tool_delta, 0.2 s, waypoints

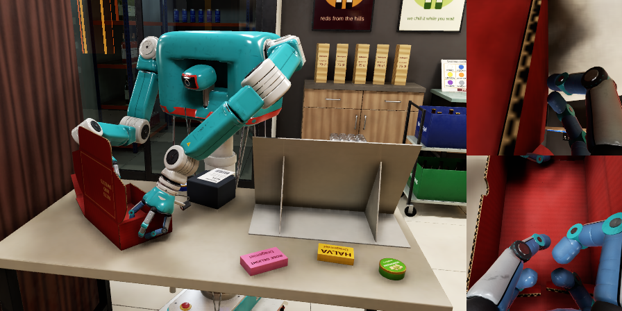R -341 457 1045, 49 69 -54, -85 51 -12, 6, tips 0 0 123, 19 0 91, 0 19 91, -19 0 91. L -229 508 895, -47 84 -27, 88 44 -14, 22, tips 0 13 118, 21 0 118, 0 -22 118, -14 0 117. Base. Camera 535, 0 31 95, 100 -1 0

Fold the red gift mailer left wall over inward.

R495505506502500501501t500500500i500500500m500501501r497500502 L504506514502496501512t500510505i510500505m500492505r490500506 B500500500
